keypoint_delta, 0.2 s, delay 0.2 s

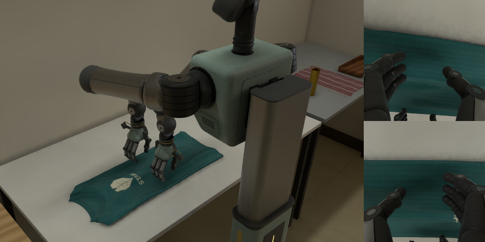R -42 1011 1297, 0 100 1, -66 1 -75, 65, tips 0 -42 145, 23 41 147, 0 41 147, -23 41 147. L -168 1004 1413, 1 100 0, 66 -1 75, 65, tips 0 42 145, 23 -41 147, 0 -40 147, -23 -41 147. Base. Camera 1064, 1 51 86, 100 -2 0

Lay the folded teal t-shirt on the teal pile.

R497515493508500500491500503i500500500 L505515502508500501491502504t500500500i500500500m500500500r500500500
